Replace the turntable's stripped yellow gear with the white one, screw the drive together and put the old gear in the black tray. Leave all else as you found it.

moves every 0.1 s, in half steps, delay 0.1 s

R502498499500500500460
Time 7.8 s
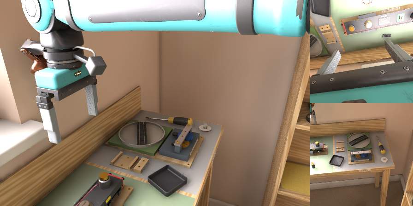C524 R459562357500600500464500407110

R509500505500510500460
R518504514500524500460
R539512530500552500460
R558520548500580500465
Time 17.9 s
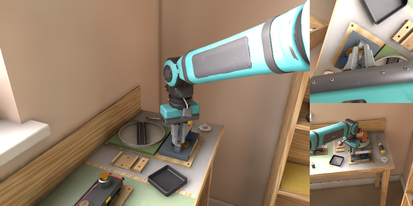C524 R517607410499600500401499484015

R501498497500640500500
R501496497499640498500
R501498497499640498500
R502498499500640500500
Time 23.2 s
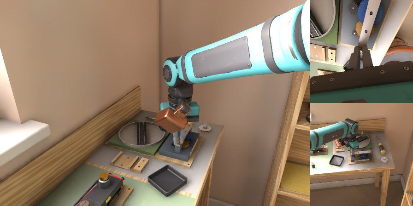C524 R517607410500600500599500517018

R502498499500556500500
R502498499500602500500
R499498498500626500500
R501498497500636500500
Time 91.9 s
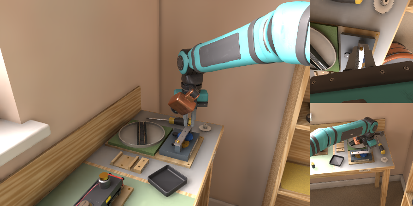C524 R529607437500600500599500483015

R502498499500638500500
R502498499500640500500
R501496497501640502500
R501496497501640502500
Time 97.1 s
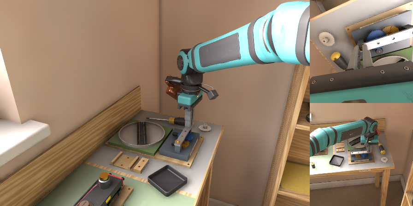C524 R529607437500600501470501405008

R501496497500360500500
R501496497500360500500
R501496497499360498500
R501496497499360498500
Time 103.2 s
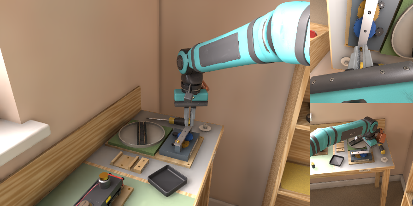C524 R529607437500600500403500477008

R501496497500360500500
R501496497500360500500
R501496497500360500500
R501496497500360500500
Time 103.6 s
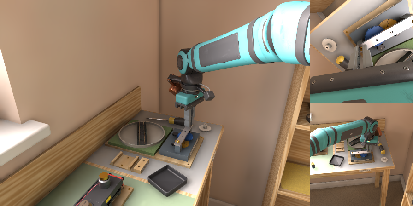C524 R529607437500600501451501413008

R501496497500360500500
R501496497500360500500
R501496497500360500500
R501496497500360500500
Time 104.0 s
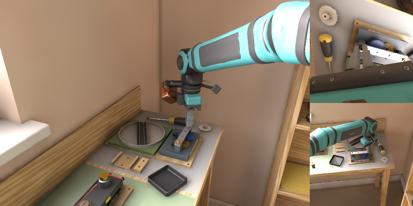C524 R529607437500600501531501405008

R501496497500358500500
R502496499500358500500
R502496499500362500500
R502496499499378498500
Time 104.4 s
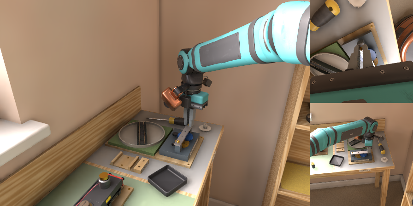C524 R529607437499600500591501459008

R502496499501406497510
R502496499502464499507
R501498497500526500500
R501498497500582500500
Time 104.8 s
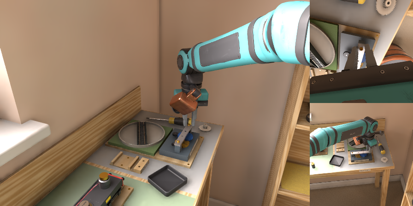C524 R529607437500600500600500504015

R501498497500616500500
R501496497500634500500
R501496497500638500500
R501496497500640500500
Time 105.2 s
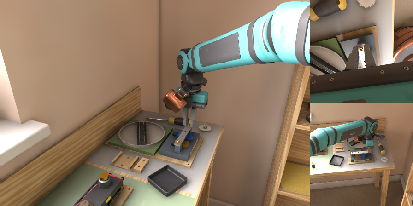C524 R529607437500600500581500442015

R501498497500640500500
R501498497501642502500
R501498497501640502500
R502496499502640499500
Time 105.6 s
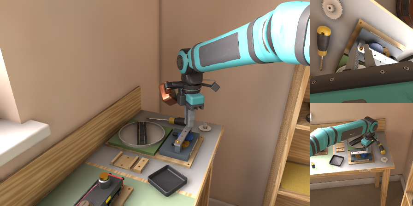C524 R529607437500600500511500401015

R502496499500640500500
R501496497500640500500
R501496497500640500500
R501496497500640500500
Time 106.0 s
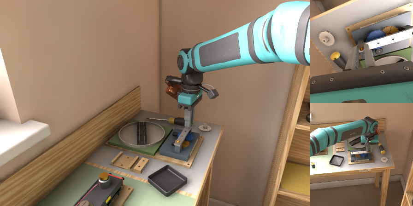C524 R529607437500600500435500424015

R499498498500640500500
R501498497500640500500
R501498497500640500500
R501496497500640500500
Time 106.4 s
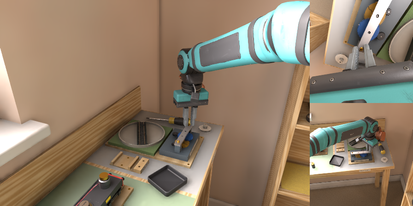C524 R529607437499600500400499497015

R501496497500642500500
R501496497499642498500
R502496499499640498500
R500498500500640500500
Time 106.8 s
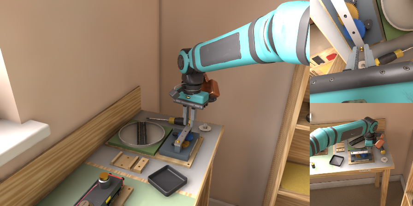C524 R529607437500600500431500572015

R499498498500640500500
R501498497500640500500
R501496497500640500500
R502496499500640500500
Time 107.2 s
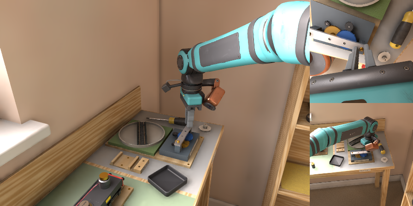C524 R529607437500600500516500599015

R501496497500638500500
R501498497500622500500
R501498497501600502500
R501496497501562502500
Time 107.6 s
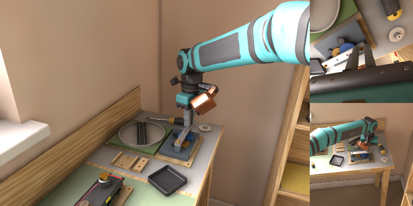C524 R529607437500600500579499562015

hold
R501496497498510501500
hold
hold
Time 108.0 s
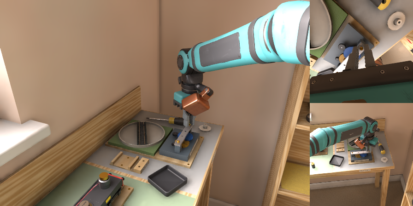C524 R529607437500600500586500551015

hold
R502498499502472499485
R502498499502442499500
R501496497500406500500
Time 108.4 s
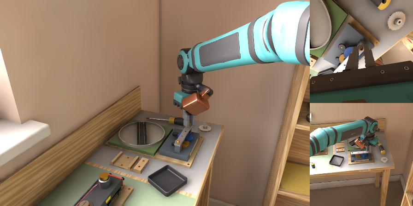C524 R529607437500600500582500557008

R501496497500382500500
R501496497500366500500
R501496497502360499500
R501496497500360500500
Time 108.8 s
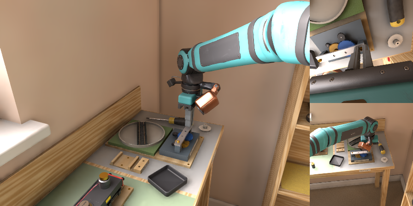C524 R529607437500600500527500596008

R501496497500360500500
R501496497500360500500
R501496497502360499500
R501496497503360501500
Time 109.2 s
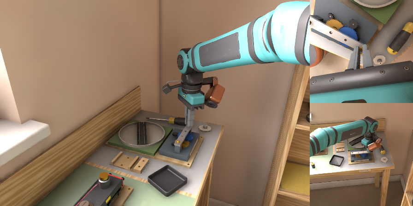C524 R529607437500600500448500585008

R501496497500360500500
R501496497500360500500
R501496497500358500500
R501496497501360502500
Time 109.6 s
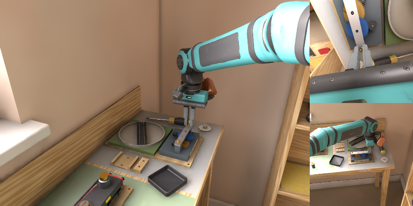C524 R529607437500600500402500519008

R501496497500360500500
R501496497500360500500
R501496497500360500500
R501496497500360500500
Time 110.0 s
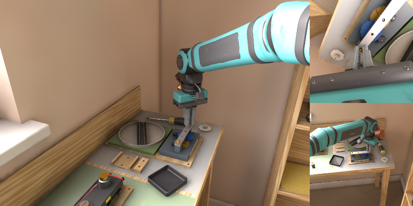C524 R529607437500600500426500432008

R501496497500360500500
R501496497500360500500
R501496497500358500500
R501496497500358500500
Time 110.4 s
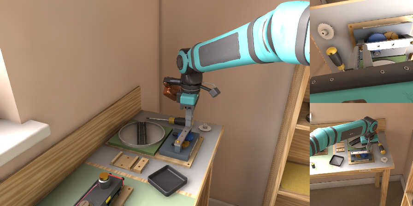C524 R529607437500600501490501401008

R501496497500360500500
R501496497500360500500
R501496497500360500500
R501496497499360498500
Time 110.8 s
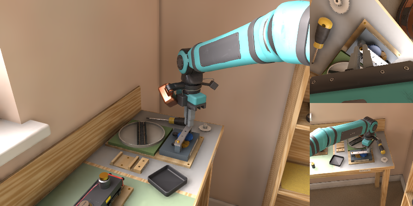C524 R529606437500600501567501426008

R501496497499362498500
R501496497499378498500
R501496497500406500510
R501496497500464500507
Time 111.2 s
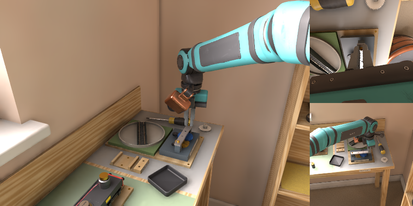C524 R529606437500600501600500494008

R502498499500526500500
R502498499500582500500
R502498499500616500500
R501496497500632500500
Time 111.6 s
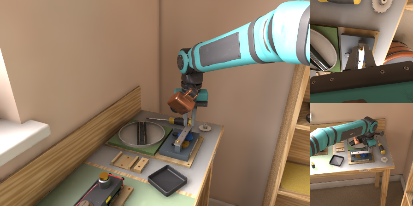C524 R529607437500600501597500478015

R501496497500638500500
R501498497500640500500
R501498497501642502500
R501498497501642502500
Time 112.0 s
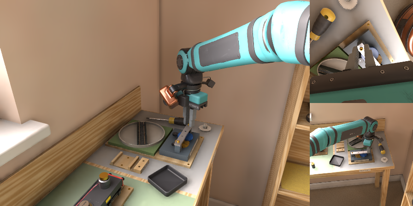C524 R529606437500600500551500414015

R501496497501640502500
R501496497500640500500
R501496497500640500500
R501496497500640500500
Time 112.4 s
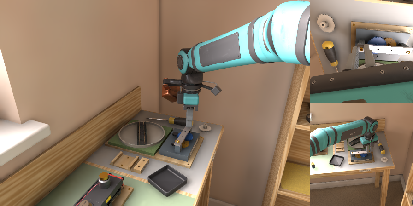C524 R529606437500600500471500404015

R501496497500640500500
R501498497500640500500
R502498499500640500500
R502498499502640499500
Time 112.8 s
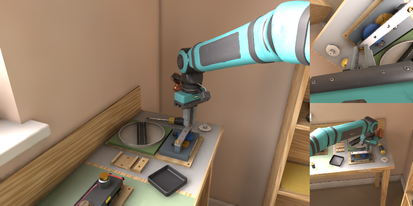C524 R529606437500600500410500457015

R500496500502640499500
R499496498500640500500
R499496498500640500500
R501498497500640500500
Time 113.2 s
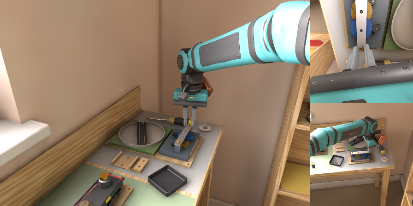C524 R529606437500600500407500538015

R501498497500640500500
R501496497500642500500
R501496497500642500500
R501496497500640500500
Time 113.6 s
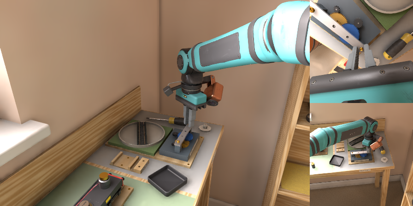C524 R529606437500600500476500597015

R501498497500640500500
R502498499498640501500
R502498499498638501500
R502496499501622502500
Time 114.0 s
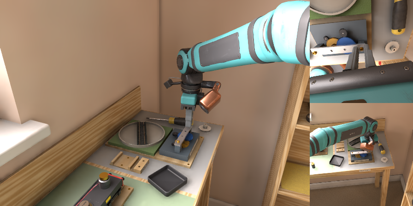C524 R529607437500600500546500589015

R501496497500600500500
R501496497500562500500
R501498497500530500500
hold
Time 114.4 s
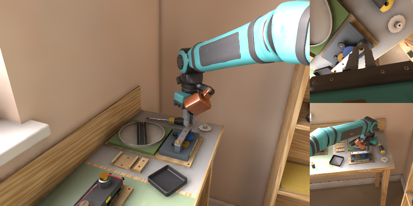C524 R529606437500600500585500552015

hold
hold
R501496497500478500485
R501496497500454500500
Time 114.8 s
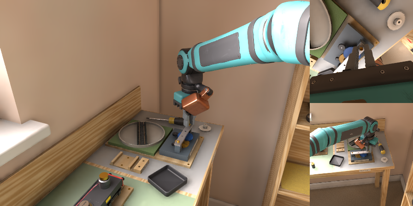C524 R529607437500600500586500551015

R502496499500416500500
R501496497500388500500
R501496497500370500500
R499496498500362500500
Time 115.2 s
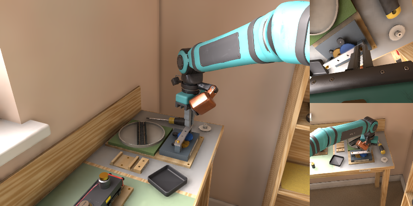C524 R529607437500600500551500586008

R499496498500360500500
R501496497500360500500
R501496497501360502500
R501496497501360502500
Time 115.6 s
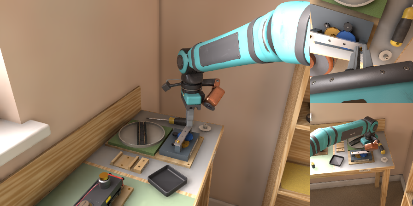C524 R529606437500600500471500596008

R501496497503360501500
R502498499502360499500
R501498497502360499500
R501498497500360500500
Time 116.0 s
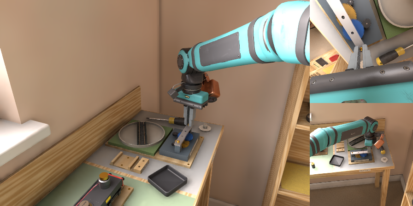C524 R529606437500600500406500534008

R501496497500360500500
R501496497500360500500
R501496497500360500500
R501496497501360502500
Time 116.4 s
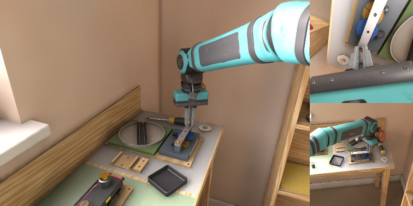C524 R529606437500600500407500463008

R502496499501360502500
R502496499500364500500
R501498497500384500500
R501498497500410500510
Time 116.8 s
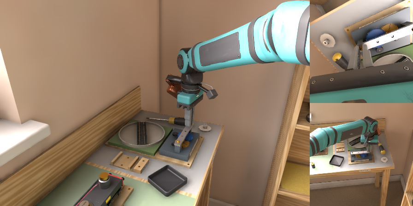C524 R529606437500600500463500407008

R501498497500446500508
hold
hold
hold
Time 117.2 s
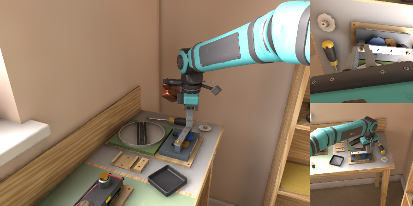C524 R529606437500600500494500400016

hold
R501490497
R501482497501504502516
R497476493502516508500
R493474490502532514500
